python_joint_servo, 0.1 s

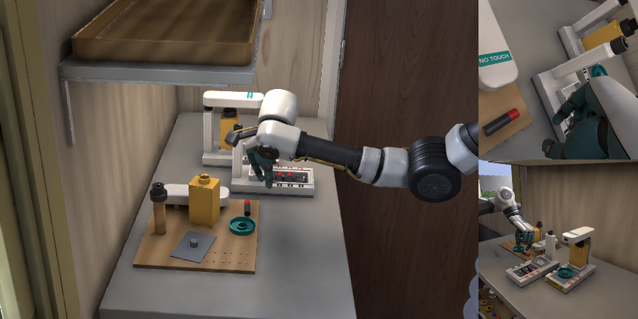R joints 28 16 73 -17 -90 48, 501 -448 74, -21 -2 -98, 49 -87 -9, 10, tips 16 29 125, 15 64 125, 7 44 74, -10 40 66, -21 39 60. Torso joints 437. Base. Camera 490 676 715, 5 -88 -47, -100 -7 2
arm.servo_j([0.492, 0.282, 1.279, -0.301, -1.572, 0.839])
arm.gripper.move(0.010)
arm.move_thumb(0.016, 0.029, 0.125)
arm.move_index(0.015, 0.064, 0.125)
arm.move_middle(0.007, 0.044, 0.074)
arm.move_ring(-0.010, 0.040, 0.066)
arm.move_little(-0.021, 0.039, 0.060)
torso.move(0.437)
base.move(0.000, 0.000, 0.000)

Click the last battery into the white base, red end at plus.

arm.servo_j([0.424, 0.273, 1.377, -0.279, -1.456, 0.633])
arm.move_thumb(0.015, 0.029, 0.125)
arm.move_index(0.015, 0.065, 0.125)
